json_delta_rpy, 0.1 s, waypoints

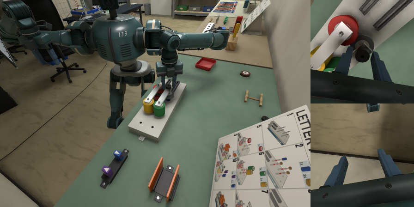R 289 -265 242, 0 1 -100, -1 100 1, 62. L 306 301 131, 0 0 -100, -22 98 0, 37. Base. Camera 844 310 542, -71 -10 -70, -10 99 -5

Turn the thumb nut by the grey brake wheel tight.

{"right": {"rotation": {"roll": -0.5, "pitch": 0.1, "yaw": -0.4}}, "left": {"position": {"x": 0.2, "y": -0.7, "z": 0.3}, "rotation": {"roll": -0.2, "pitch": 0.0, "yaw": 0.4}, "grip": 0.00}, "base": {"forward": -0.6, "left": -0.7, "turn_left": 0.1}}
